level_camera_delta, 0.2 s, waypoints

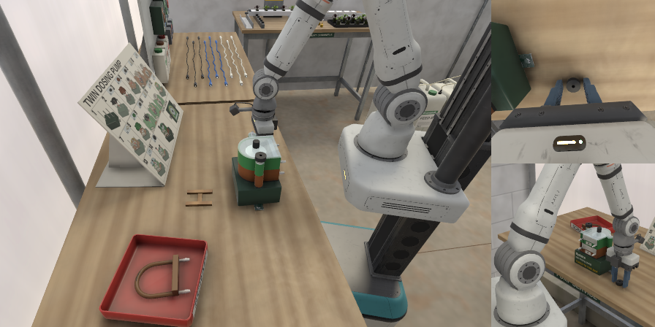R 66 558 746, 0 100 1, -16 -1 99, 40. Base. Camera 575, 2 64 77, 100 -3 0

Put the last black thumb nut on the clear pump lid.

R500500500500500500478 B500500500
